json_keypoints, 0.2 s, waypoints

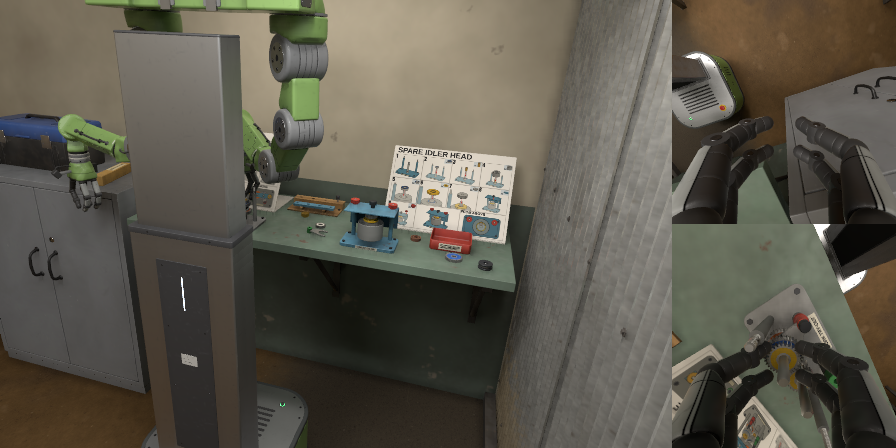R 360 110 95, 0 0 -100, -86 51 0, 25, tips 19 -21 146, 18 20 146, -18 20 146, -18 -21 145. L 146 572 70, 0 0 -100, 34 94 0, 24, tips 19 20 146, 18 -20 147, -18 -20 147, -18 19 147. Base. Camera -1030 -613 626, 89 25 -37, 28 -96 4
{"right": {"points": [360.6, 110.3, 215.3, 379.6, 98.7, 95.2, 340.7, 121.5, 95.3], "thumb": [18.9, -20.9, 145.9], "index": [18.4, 20.2, 145.7], "middle": [-18.4, 20.5, 145.8], "ring": [-18.4, -20.6, 145.4]}, "left": {"points": [145.6, 571.5, 190.3, 153.4, 592.1, 70.3, 138.4, 551.2, 70.2], "thumb": [18.7, 19.8, 146.4], "index": [18.4, -19.8, 146.6], "middle": [-18.4, -19.6, 146.6], "ring": [-18.4, 19.3, 146.8]}, "base": [0.0, 0.0, 0.000]}

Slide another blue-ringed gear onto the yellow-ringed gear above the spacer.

{"right": {"points": [360.7, 110.3, 248.6, 380.7, 98.1, 128.6, 340.0, 121.9, 128.7], "thumb": [18.9, -21.9, 146.9], "index": [18.4, 22.2, 146.7], "middle": [-18.4, 22.5, 146.8], "ring": [-18.4, -21.6, 146.4]}, "left": {"points": [145.5, 571.4, 190.2, 153.4, 592.1, 70.3, 138.4, 551.4, 70.2], "thumb": [17.9, 20.0, 146.6], "index": [18.4, -19.9, 146.4], "middle": [-18.4, -19.7, 146.9], "ring": [-18.4, 19.7, 147.1]}}
